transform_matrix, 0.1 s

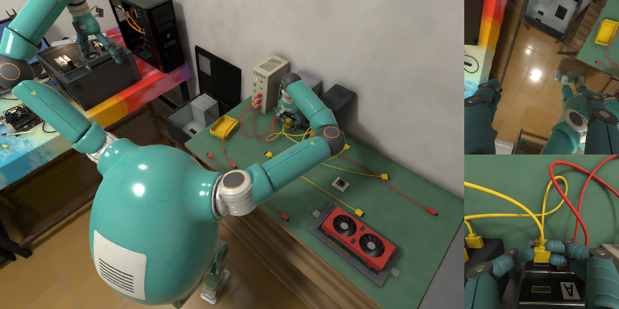R 609 -248 866, 12 -3 -99, 25 97 0, 16, tips 0 -18 129, 12 13 129, -12 17 131. L 329 389 1221, 0 0 -100, 0 -100 0, 126, tips 0 75 145, 12 -74 147, -12 -74 147. Base. Camera -250 -402 1722, 55 28 -79, 41 -91 -4
right matrix: -0.961 0.246 0.123 0.609 0.244 0.969 -0.031 -0.248 -0.127 0.000 -0.992 0.866; gripper: 0.016; thumb: 0.000 -0.018 0.129; index: 0.012 0.013 0.129; middle: -0.012 0.017 0.131
left matrix: 1.000 0.001 0.001 0.329 0.001 -1.000 0.000 0.389 0.001 0.000 -1.000 1.221; gripper: 0.126; thumb: 0.000 0.075 0.145; index: 0.012 -0.074 0.147; middle: -0.012 -0.074 0.147
base: 0.000 0.000 0.000

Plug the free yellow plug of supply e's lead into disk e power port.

right matrix: -0.961 0.247 0.126 0.614 0.245 0.969 -0.031 -0.250 -0.129 0.001 -0.992 0.866; gripper: 0.000; thumb: 0.000 -0.010 0.125; index: 0.012 0.011 0.129; middle: -0.012 0.006 0.126
left matrix: 1.000 0.000 0.000 0.329 0.000 -1.000 0.000 0.389 0.000 0.000 -1.000 1.221
